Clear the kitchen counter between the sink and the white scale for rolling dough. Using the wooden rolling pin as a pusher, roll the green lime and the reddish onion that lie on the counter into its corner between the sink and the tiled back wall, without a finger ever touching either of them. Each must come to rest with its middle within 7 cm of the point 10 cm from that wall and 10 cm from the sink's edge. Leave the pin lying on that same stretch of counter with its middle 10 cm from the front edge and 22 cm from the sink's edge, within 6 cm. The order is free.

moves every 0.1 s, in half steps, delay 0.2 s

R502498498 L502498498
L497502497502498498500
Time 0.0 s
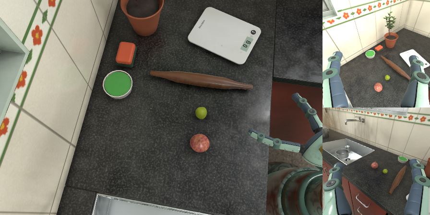C569 R613640338409507459458483589083t500451596i500549597e674694344 L541604285439529573579512561083t500550596i500451597e554630205

L486506497505496495500t500499500i500501500
L467514493509492488500t500496501i500506502
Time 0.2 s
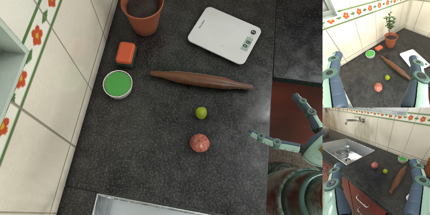C569 R613640338409507459458483589083t500451596i500549597e674694344 L540604285439529573579512561083t500550596i500451597e554630205

L445522490515488481500t500489503i500516504
L430534491518486475500t500496501i500507502
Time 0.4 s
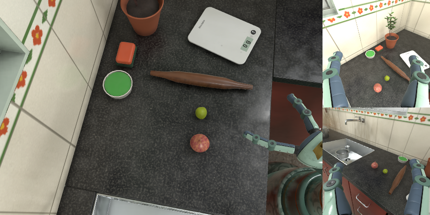C569 R613640338409507459458483589083t500451596i500549597e674694344 L538605285438529573578508562083t500549596i500451597e554632205

L428542494516484473500t500487502i500520502
L428554500514482472500t500502499i500497499
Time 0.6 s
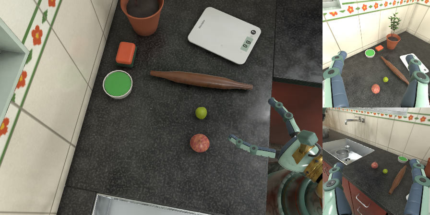C569 R613640338409507459458483589083t500450596i500549597e674694344 L531608284437530572575498566074t500543598i500459599e551636207

L431562507515482471500t500490501i500514500
L434572512513482470500t500505498i500490497
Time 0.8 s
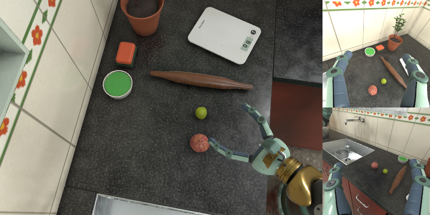C569 R613640338409507459458483589083t500451596i500549597e674694344 L523614283436533570570487570062t500539599i500466600e548643209

L441580517509484469500t500494500i500508500
L449584525507486471500t500505498i500489497
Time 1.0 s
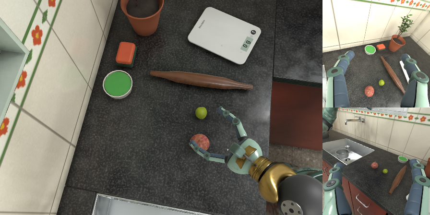C569 R613640338409507459458483589083t500451596i500549597e674694344 L515621284435536567563475574059t500537599i500468600e546650212

L458588534507486471500t500502498
L469590538505486470500i500493497e496500507
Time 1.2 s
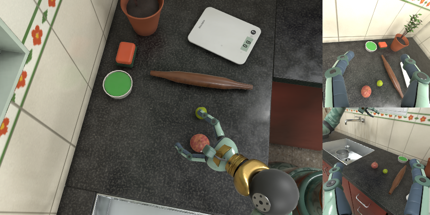C569 R613640338409507459458483589083t500450596i500549597e674694344 L508630287436542565555466576060t500537598i500467599e545655214

L478592542500488471500t500500499i500496498e490514524
L488590546499490475500t500496500i500502500
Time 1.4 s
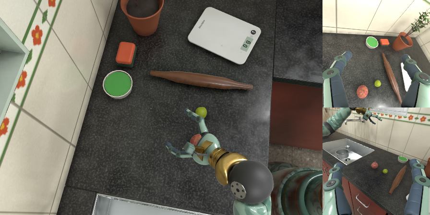C569 R613640338409507459458483589083t500450596i500549597e674694344 L504640291438547562547459578068t500540597i500461598e545657215

L496588552497492475500t500498500i500501500
L508588557495492476500t500495500i500505501
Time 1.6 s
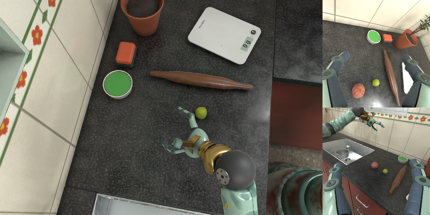C569 R613640338409507459458483589083t500450596i500549597e674694344 L501650296440554560539454580069t500540596i500460597e544658217

L517584561495494478500t500488500i500517501
L527582563495494478500t500496501i500509501
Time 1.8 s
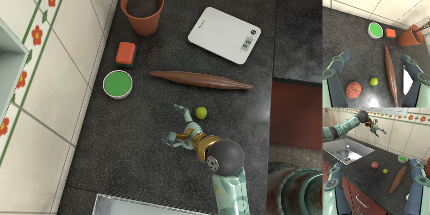C569 R613640338409507459458483589083t500450596i500549597e674694344 L501660301444560557532452582066t500537597i500461597e543663222

L532578567492496480500t500483499i500528496
L540572568490498481500t500503500i500501499
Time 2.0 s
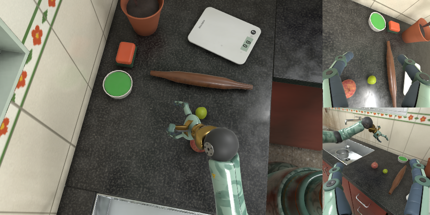C569 R613640338409507459458483589083t500450596i500549597e674694344 L503669308448565555527451583052t500531597i500468598e542669229

L548568568489498483500i500493499
L556562568491500486500t500511499i500484500e528554584
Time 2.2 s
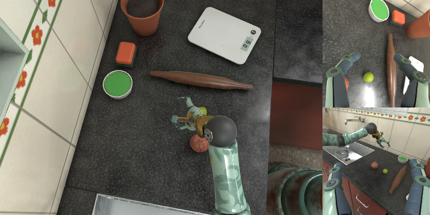C569 R613640338409507459458483589083t500450596i500549597e674694344 L506678316452571552522452585035t500525597i500479597e543674237

L562556569490500488500t500506499e544564594
L569552569490500490500e555560594
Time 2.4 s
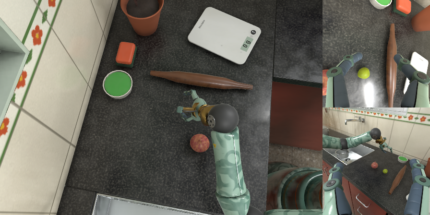C569 R613640338409507459458483589083t500450596i500549597e674694344 L512685323456575549518454587046t500531597i500474597e544678244

L571544565490502492500e559548591
L574538562489504493500e556534580
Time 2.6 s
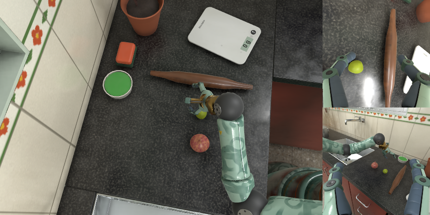C569 R613640338409507459458483589083t500450596i500549597e674694344 L519691331460579546516456589057t500534596i500467597e548685254

L577532558489504495500e548518568
L565522547493504496500e543512555
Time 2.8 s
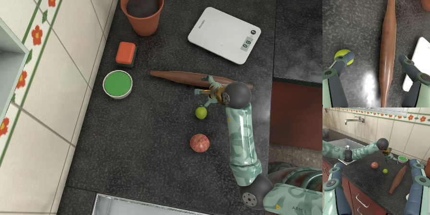C569 R613640338409507459458483589083t500450596i500549597e674694344 L526696338463582543516460590058t500535596i500466597e555691263

L544512532497502497500e534508540
L525506516
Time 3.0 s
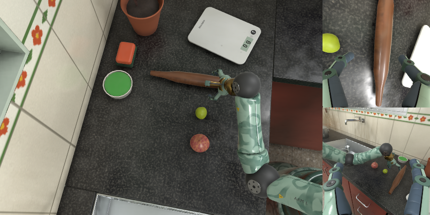C569 R613640338409507459458483589083t500450596i500549597e674694344 L534700344465584541517463591058t500535596i500466597e560693270

L509502504498500500500
hold
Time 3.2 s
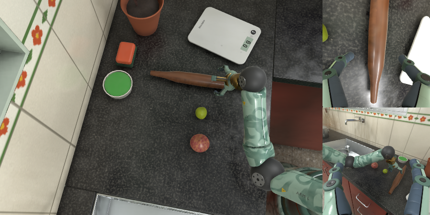C569 R613640339409507459458483589083t500450596i500549597e674694344 L538701347466585540517464592058t500535596i500466597e564694275

hold
hold
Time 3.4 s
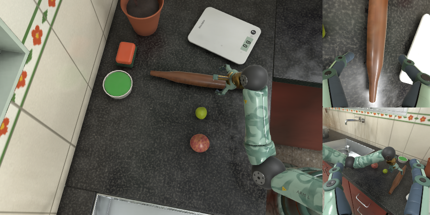C569 R613640338409507459458483589083t500450596i500549597e674694344 L539701347466585539517465592058t500535596i500466597e565694276

hold
hold
L501496496
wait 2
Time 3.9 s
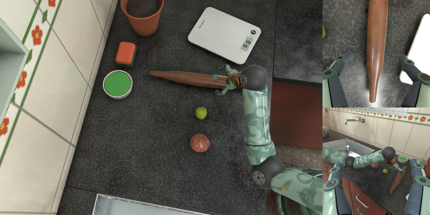C569 R613640338409507459458483589083t500450596i500549597e674694344 L539701347466585539517465592058t500535596i500466597e565694276

L500500498
L495510503
L490522508t500499500
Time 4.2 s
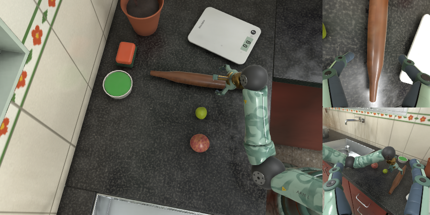C569 R613640338409507459458483589083t500450596i500549597e674694344 L539701347466585539517465592058t500535596i500466597e565694276

L484538517e515506514
L478550524502500500500t500498500i500502500e520504519
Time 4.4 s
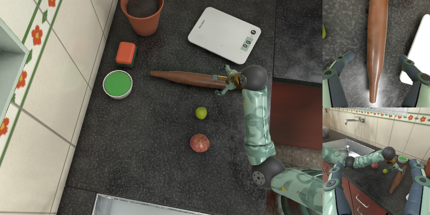C569 R613640338409507459458483589083t500450596i500549597e674694344 L538702348466585539517464592058t500535596i500466597e565694276

L478550524
L482542518
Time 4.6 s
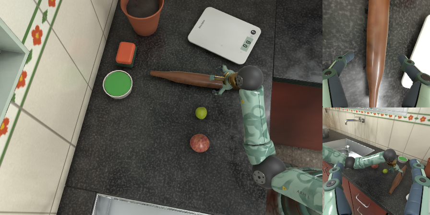C569 R613640338409507459458483589083t500450596i500549597e674694344 L536706349466585539517464592058t500534596i500466597e566695277

L489528512t500494500i500510500
L494516507t500500501i500501500
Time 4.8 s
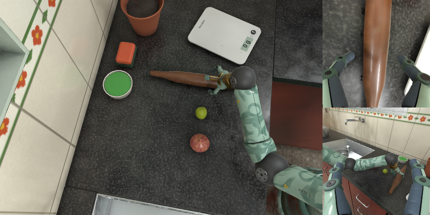C569 R613640339409507459458483589083t500450596i500549597e674694344 L534712352466585540517464592056t500533596i500467597e568695278

L498506502t500494500i500511499
Lt500502500i500496500
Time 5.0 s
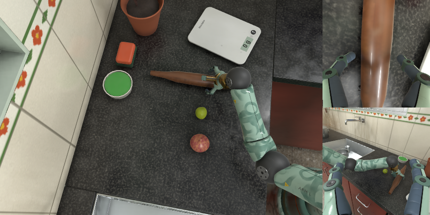C569 R613640339409507459458483589083t500450596i500549597e674694344 L532715354466585540517464592053t500532596i500469597e568695279

hold
Lt500492500i500505500
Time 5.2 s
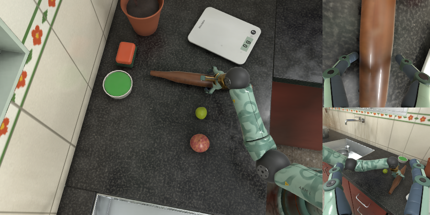C569 R613640339409507459458483589083t500451596i500549597e674694344 L532716355466585540517464592048t500531597i500472597e568694280

Lt500489500i500510500
Lt500491500i500511500
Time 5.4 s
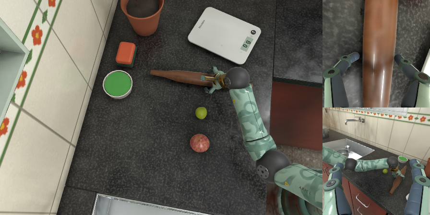C569 R613640338409507459458483589083t500450596i500549597e674694344 L532716355466585540517464592049t500531596i500471597e568694280

Lt500491498i500515497
Lt500477491i500535483
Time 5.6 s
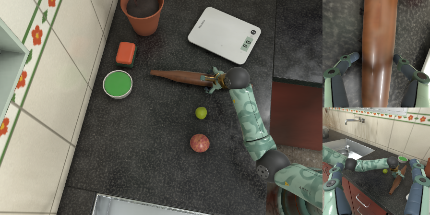C569 R613640338409507459458483589083t500450596i500549597e674694344 L532716355466585540517464592039t500525597i500475597e568694280

Lt500465479i500545464
Lt500464477i500545461
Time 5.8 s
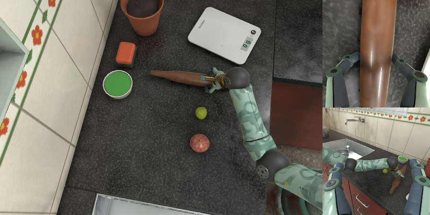C569 R613640338409507459458483589083t500450596i500549597e674694344 L532716355466585540517464592037t500524597i500476597e568694280

Lt500463476i500546460
hold
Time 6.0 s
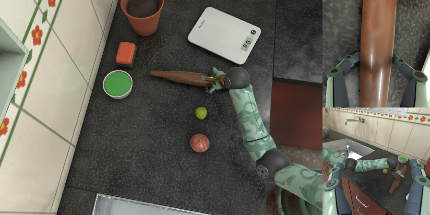C569 R613640339409507459458483589083t500450596i500549597e674694344 L532716355466585540517464592034t500522596i500478596e568694280

Li500546459
hold
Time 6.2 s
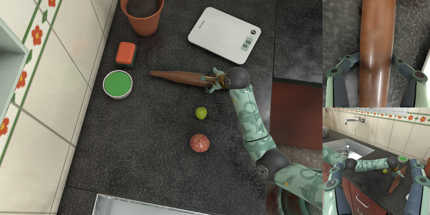C569 R613640338409507459458483589083t500450596i500549597e674694344 L532716355466585540517464592034t500522596i500477596e568694280

L501492494500502502500
L502478490499504504500
L500458480496510507500
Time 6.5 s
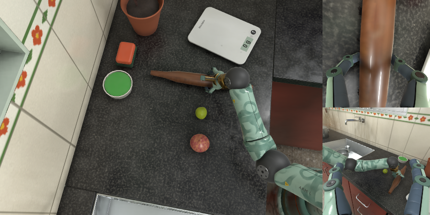C569 R613640339409507459458483589083t500450596i500549597e674694344 L532716355466585540517464592034t500522596i500477596e568694280

L502436466493516513500
L502434455490522516500
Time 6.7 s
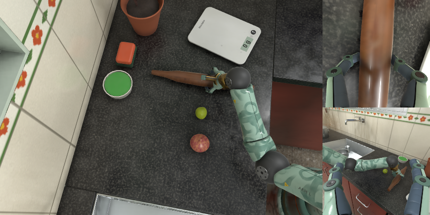C569 R613640339409507459458483589083t500450596i500549597e674694344 L532713353465585540520465592034t500522596i500477596e568695279

L503448449488528516500
L502468447487530513500
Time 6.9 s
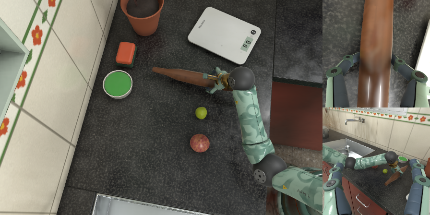C569 R613640339409507459458483589083t500451596i500549597e674694344 L532706349463584540528469591034t500522596i500477596e566694277

L502484447485532511500
L502494447483534511500
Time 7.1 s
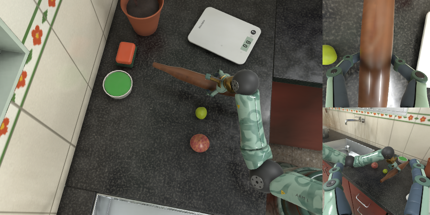C569 R613640338409507459458483589083t500451596i500549597e674694344 L532702344463584540539475589034t500522596i500477596e563694273

L502498447483534511500e474496453
L504496448485532513500
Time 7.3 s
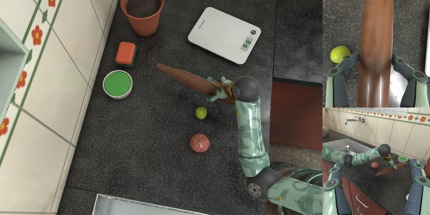C569 R613640338409507459458483589083t500450596i500549597e674694344 L532701339464585539551482584034t500522596i500477596e561695269

L504488448485532513500
L504478448487532513500
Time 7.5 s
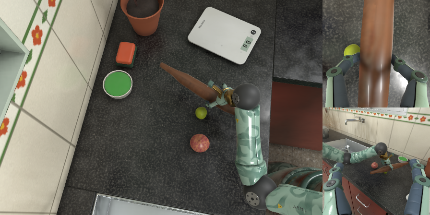C569 R613640338409507459458483589083t500450596i500549597e674694344 L532701333466586538561490578034t500522596i500477596e558695263

L502466447488534516500
L502464447488534516500
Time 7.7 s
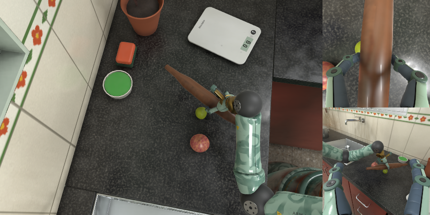C569 R613640338409507459458483589083t500450596i500549597e674694344 L533700329466586538568495573034t500522596i500477596e556694258

L504474448490532516500
L504488448490532516500
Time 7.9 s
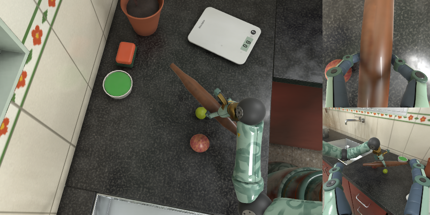C569 R613640338409507459458483589083t500450596i500549597e674694344 L533696322466586538579504561034t500522596i500477596e553692253

L504494448492532517500
L502498447492532517500
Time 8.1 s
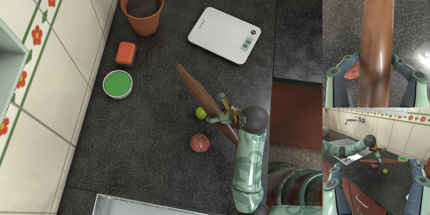C569 R613640338409507459458483589083t500451596i500549597e674694344 L533694317465585539585511551034t500522596i500477596e551691248

L502498447494532517500
L504498448495532515500e497468421
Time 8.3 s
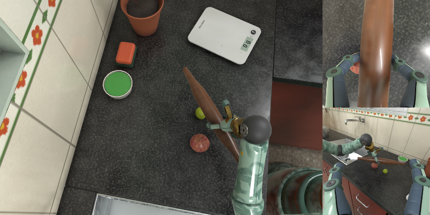C569 R613640338409507459458483589083t500450596i500549597e674694344 L533694311465584541590518540034t500522596i500477596e550689241

L504498448496532516500
L502498447497534514500
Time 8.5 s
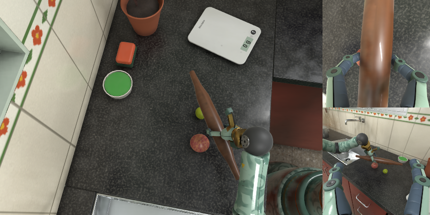C569 R613640338409507459458483589083t500450596i500549597e674694344 L533694306465583543593525528034t500522596i500477596e550687233

L504498446499534512500
L504498446500534510500
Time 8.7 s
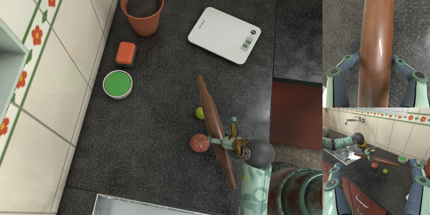C569 R613640338409507459458483589083t500451596i500549597e674694344 L533694300466582546594530516034t500522596i500477596e550683223

L504498444500536508500
L503502443500536508500
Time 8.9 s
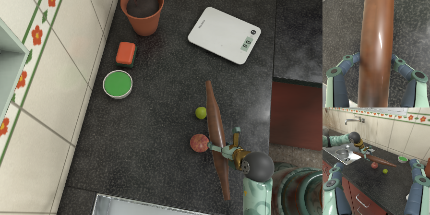C569 R613640338409507459458483589083t500450596i500549597e674694344 L534694294469580550594534504034t500522596i500477596e552679215

L501506441500536508500
L502520447498530508500
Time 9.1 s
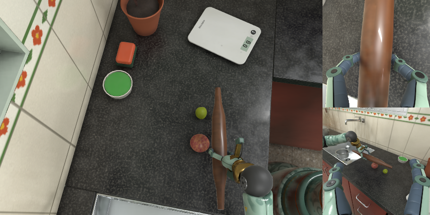C569 R613640338409507459458483589083t500450596i500549597e674694344 L534694289474580554593537491034t500522596i500477596e556679208

L501544457494522509500
L502564472488512508500
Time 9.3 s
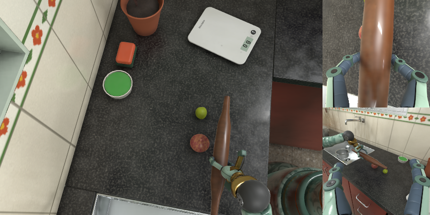C569 R613640338409507459458483589083t500451596i500549597e674694344 L534695283478579557590539480034t500522596i500477596e563682203

L503574486484500507500
L505564497484496507500
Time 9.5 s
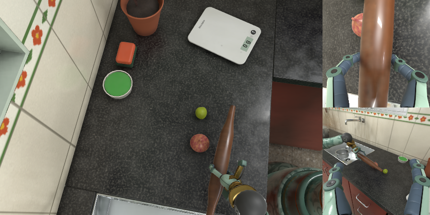C569 R613640338409507459458483589083t500450596i500549597e674694344 L534701279480580557587541472034t500522596i500477596e568685200

L502542498489496504500
L502522498
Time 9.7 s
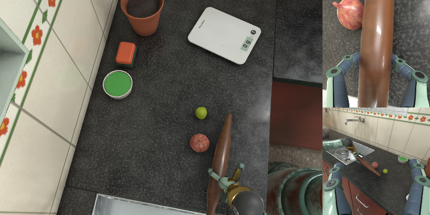C569 R613640338409507459458483589083t500450596i500549597e674694344 L534709278478583551586541471034t500522596i500477596e570686199

hold
hold
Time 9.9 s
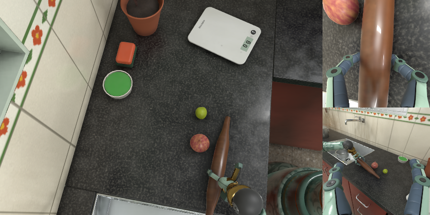C569 R613640338409507459458483589083t500450596i500549597e674694344 L534713278476584548586541470034t500522596i500477596e570686200

hold
L502498498500500502500
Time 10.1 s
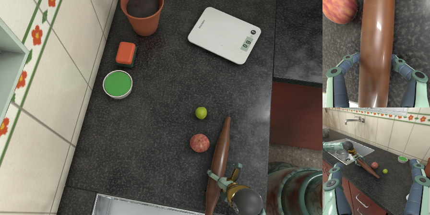C569 R613640338409507459458483589083t500451596i500549597e674694344 L534714278476584548586541470034t500522596i500477596e570687200

L502498500
L498500502
L493502505498498500500
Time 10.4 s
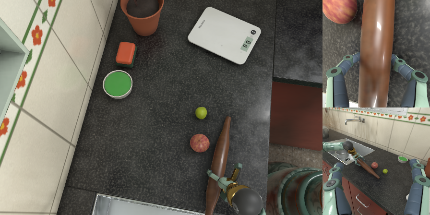C569 R613640338409507459458483589083t500450596i500549597e674694344 L534714278476584548586542470034t500522596i500477596e570687200

L484504507498498502500
L479504510499498504500
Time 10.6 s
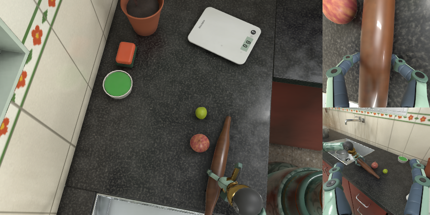C569 R613640338409507459458483589083t500451596i500549597e674694344 L534714278476584548586542470034t500522596i500477596e570687200

L477502511500494502500
L475500513500492502500
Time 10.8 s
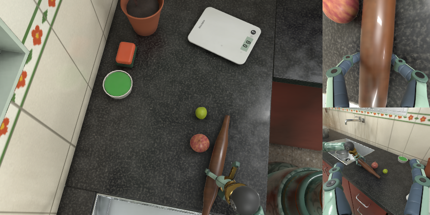C569 R613640338409507459458483589083t500450596i500549597e674694344 L532715279475585547586542470034t500522596i500477596e568687201

L475498513500486502500
L474496515502482502500
